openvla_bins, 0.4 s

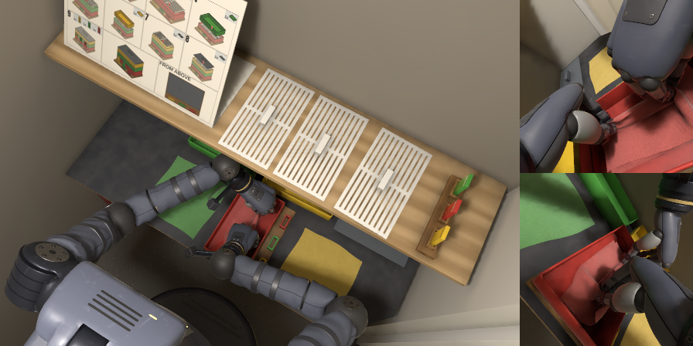R -54 207 1352, 13 42 90, 21 -89 39, 0, tips 17 43 125, 21 56 126, 5 51 127, -12 47 121, -28 49 109. L 2 116 1387, 5 38 92, -86 -45 23, 0, tips 16 -38 125, 17 -50 125, 4 -48 125, -12 -47 122, -28 -49 109. Base. Camera 2115, 3 -35 -94

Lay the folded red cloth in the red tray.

129 129 131 124 135 125 0 128 128 128 128 128 128 128 128 128 128 128 128 128 128 128 129 129 130 129 125 129 0 128 128 128 128 128 128 128 128 128 128 128 128 128 128 128 128 128 128
